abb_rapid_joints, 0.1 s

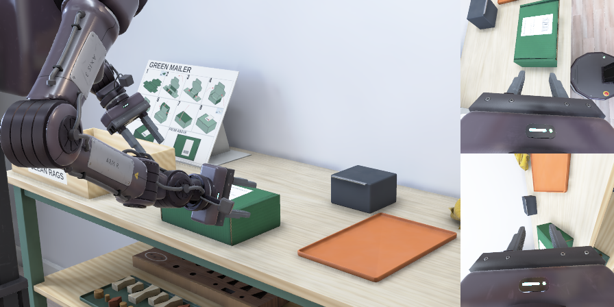R joints -52 20 -12 118 21 4 103, 352 -237 135, 94 -1 -34, -34 0 -94, 50. L joints 23 65 -49 113 -45 -5 18, 423 149 169, 24 -59 -77, -95 1 -30, 50. Torso joints 932. Base. Camera -669 -1228 631, 68 68 -27, 70 -71 -4
T_ROB_R: MoveAbsJ [-52.3,20.2,-12.0,118.1,21.5,3.9,102.6], vmax, fine, tool0;
T_ROB_R: g_MoveTo 49.8;
T_ROB_L: MoveAbsJ [22.9,65.3,-48.8,113.2,-44.7,-4.7,18.2], vmax, fine, tool0;
T_ROB_L: g_MoveTo 50.2;
Set_torso [932.0];
Set_base [0.0,0.0,0.0];

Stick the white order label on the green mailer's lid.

Stop;
